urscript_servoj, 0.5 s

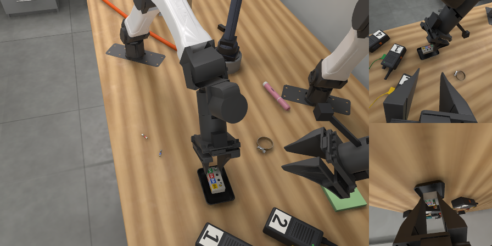R joints 47 41 72 35 97 12, 433 85 33, 45 30 -84, -54 84 1, 29. L joints -13 24 87 75 46 75, 431 234 148, 8 -70 -71, -100 -4 -7, 50. Camera 864 160 663, -64 -22 -74, -35 94 2
servoj([0.8228, 0.7193, 1.2551, 0.6078, 1.6953, 0.2145]) # right
rq_move(155) # right
servoj([-0.2308, 0.4196, 1.5267, 1.3120, 0.7982, 1.3022]) # left
rq_move(86) # left

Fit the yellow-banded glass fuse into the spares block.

servoj([0.8216, 0.7293, 1.3028, 0.5358, 1.6937, 0.2126]) # right
rq_move(189) # right
